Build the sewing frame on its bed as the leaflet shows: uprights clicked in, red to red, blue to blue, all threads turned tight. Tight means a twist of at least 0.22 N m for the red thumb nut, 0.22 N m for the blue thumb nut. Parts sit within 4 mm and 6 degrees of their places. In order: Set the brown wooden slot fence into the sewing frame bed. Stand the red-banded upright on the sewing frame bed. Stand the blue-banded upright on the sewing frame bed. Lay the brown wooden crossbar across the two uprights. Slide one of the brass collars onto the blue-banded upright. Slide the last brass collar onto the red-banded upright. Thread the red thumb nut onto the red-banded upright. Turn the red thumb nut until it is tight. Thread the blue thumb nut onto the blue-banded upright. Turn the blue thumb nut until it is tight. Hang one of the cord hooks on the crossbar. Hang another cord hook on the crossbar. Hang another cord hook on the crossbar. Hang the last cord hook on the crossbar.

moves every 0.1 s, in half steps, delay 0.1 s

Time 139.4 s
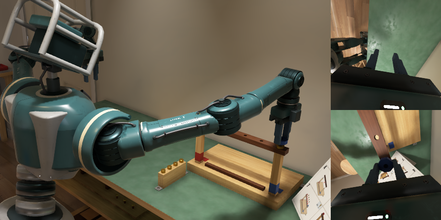C521 R598625514500600500588500548038e539584469 L418605617500600500569500572040e351580604

R502504501500616500500
R502504501500614500500
R502504501500614500500
R502504501501608498500
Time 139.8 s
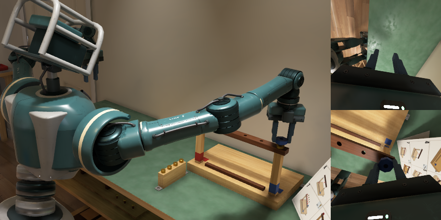C521 R598625514501600500595499467038e539583469 L418605617500600500569500572040e351580604

R502504501500568500500
R502504501500528500500
hold
hold
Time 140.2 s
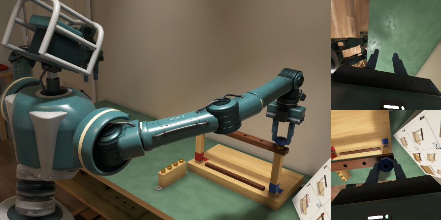C521 R598625514501600501580500440038e539583468 L418605617500600500569500572040e351580604

R502504501500498500511
R502504501500490500500
R502502501500452500500
R500498500500410500500
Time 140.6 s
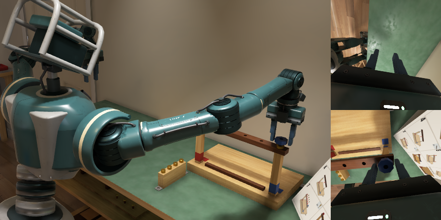C521 R598626514501600500584500446049e539584468 L419605617500600500569500572040e351580604

R500498500498388499500
R500500500498384499500
R500500500500384500500
R500500500500384500500
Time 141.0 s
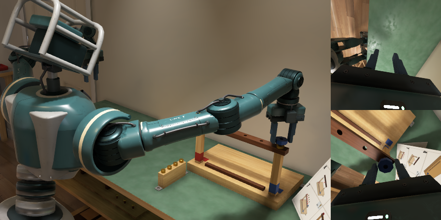C521 R598625514501600500595499532049e539584469 L419605617500600500569500572040e351580604

R501500498500384500500
R500500500498384499500
R500500500498384499500
R500500500500384500500
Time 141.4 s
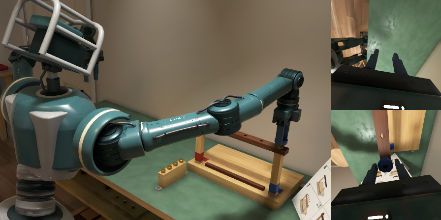C521 R598625514501600500548500588049e539584469 L419605617500600500569500572040e351580604

R500500500500386500500
R500500500500384500500
R500500500498382499500
R500500500498386499500
